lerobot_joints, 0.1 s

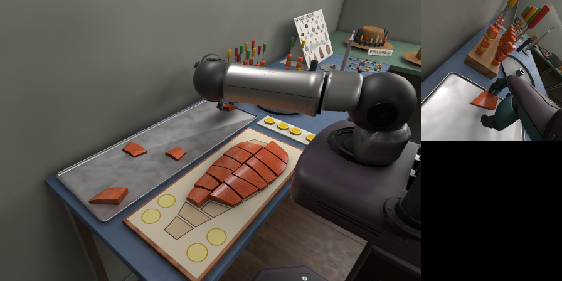R joints -16 93 -76 66 54 54 61, 619 -279 28, 0 0 -100, -11 -99 0, 53, tips 15 13 124, 24 80 125, 6 81 125, -9 40 66, -21 39 60. Torso joints 780. Base. Camera 21 580 571, 51 -64 -57, -77 -63 2
{"j1.pos": -16.0, "j2.pos": 92.8, "j3.pos": -76.4, "j4.pos": 66.2, "j5.pos": 54.4, "j6.pos": 53.6, "j7.pos": 60.9, "grip.pos": 55, "thumb_x.pos": 15.0, "thumb_y.pos": 12.6, "thumb_z.pos": 124.2, "index_x.pos": 23.8, "index_y.pos": 80.3, "index_z.pos": 125.3, "middle_x.pos": 6.0, "middle_y.pos": 81.3, "middle_z.pos": 125.0, "ring_x.pos": -9.4, "ring_y.pos": 39.9, "ring_z.pos": 66.4, "little_x.pos": -21.4, "little_y.pos": 38.8, "little_z.pos": 59.7, "t1.pos": 779.9, "forward.pos": 0.0, "left.pos": 0.0, "turn_left.pos": 0.0}

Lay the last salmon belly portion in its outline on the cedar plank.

{"j1.pos": -17.0, "j2.pos": 93.1, "j3.pos": -76.1, "j4.pos": 66.5, "j5.pos": 54.4, "j6.pos": 53.6, "j7.pos": 61.6, "grip.pos": 55, "thumb_x.pos": 15.1, "thumb_y.pos": 12.6, "thumb_z.pos": 124.2, "index_x.pos": 23.7, "index_y.pos": 80.5, "index_z.pos": 125.3, "middle_x.pos": 6.8, "middle_y.pos": 81.3, "middle_z.pos": 125.0, "ring_x.pos": -9.5, "ring_y.pos": 39.9, "ring_z.pos": 66.5, "little_x.pos": -21.3, "little_y.pos": 38.8, "little_z.pos": 59.8, "t1.pos": 779.9, "forward.pos": -0.1, "left.pos": -0.1, "turn_left.pos": 0.0}
